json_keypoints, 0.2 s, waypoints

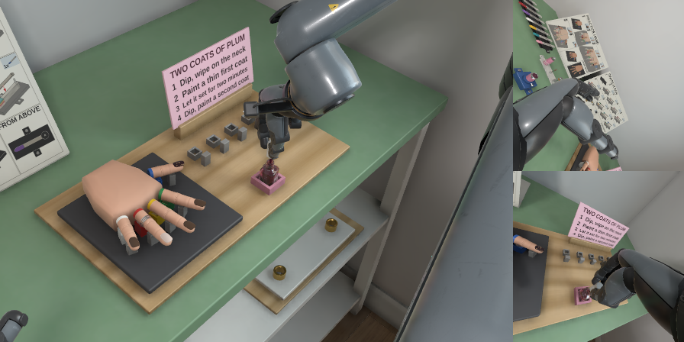R 412 -358 97, 0 1 -100, 69 -72 -1, 7, tips 17 34 123, 24 58 124, 6 59 125, -14 43 57. L 441 168 267, 48 -86 15, -86 -43 28, 96, tips 17 13 122, 29 -106 123, 6 -107 125, -18 -107 121. Base. Camera 133 280 702, 31 -65 -69, -87 -49 8
{"right": {"points": [411.7, -359.4, 216.7, 402.6, -348.3, 96.7, 421.5, -368.1, 96.6], "thumb": [16.8, 34.2, 123.2], "index": [24.4, 57.5, 124.4], "middle": [5.6, 58.7, 124.6], "ring": [-13.6, 42.8, 56.7]}, "left": {"points": [383.4, 271.8, 249.2, 391.4, 143.1, 282.9, 491.0, 193.2, 250.7], "thumb": [16.8, 12.6, 122.0], "index": [29.1, -106.0, 123.5], "middle": [5.6, -106.9, 124.6], "ring": [-18.0, -107.0, 121.0]}, "base": [0.0, 0.0, 0.000]}

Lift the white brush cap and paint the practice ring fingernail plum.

{"right": {"points": [411.7, -357.1, 224.1, 405.9, -349.4, 104.1, 419.8, -363.8, 104.2], "thumb": [19.0, 53.6, 116.3], "index": [23.5, 47.4, 120.7], "middle": [5.6, 49.5, 120.1], "ring": [-13.4, 42.5, 56.7]}, "left": {"points": [383.2, 271.3, 249.6, 391.2, 142.5, 283.2, 490.8, 192.6, 251.0]}}
